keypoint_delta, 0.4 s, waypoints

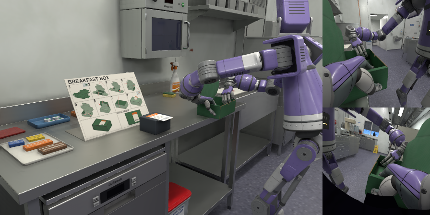R 464 407 1620, 17 91 -37, -64 -18 -75, 3, tips 19 41 121, 20 59 124, 4 60 123, -12 60 121. L 324 412 1442, 53 81 -25, -65 20 -74, 4, tips 17 -34 124, 22 -55 125, 4 -53 124, -13 -50 122. Base. Camera 1344, 0 26 97, 100 -1 0

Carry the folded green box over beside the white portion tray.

R476515500542481492546488499t502512496i500494498m500498499r500500501 L499508500508496500501498494t499484495i499509497m500502499r501502499 B500500500
